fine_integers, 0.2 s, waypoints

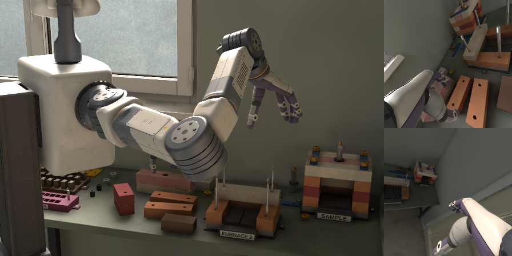R 420 -381 491, 0 0 -100, 100 0 0, 96, tips 15 -12 123, 21 106 124, 4 106 125, -13 107 122, -28 104 102. L 446 207 166, 0 0 -100, -99 -10 0, 66, tips 15 -6 124, 23 -87 126, 6 -87 126, -10 -40 66, -22 -39 60. Base. Camera -459 -1431 896, 50 81 -30, 85 -53 0
42012,-38100,49125,-22213,-22189,-13,9600,1497,-1205,12306,2111,10566,12424,396,10633,12532,-1253,10669,12162,-2814,10436,10222,44593,20739,16601,-23287,21066,-77,6648,1470,-590,12429,2339,-8736,12557,602,-8740,12551,-1016,-4043,6601,-2165,-3939,5950,0,0,0

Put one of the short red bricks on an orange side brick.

42000,-38092,49100,-22215,-22195,7,9600,1492,-1200,12307,2112,10562,12425,393,10631,12533,-1256,10666,12164,-2815,10434,10224,36801,27254,13517,-20757,23622,27,6687,1472,-542,12431,2334,-8718,12557,598,-8722,12549,-1021,-4064,6579,-2139,-3941,5965,-1,0,-2
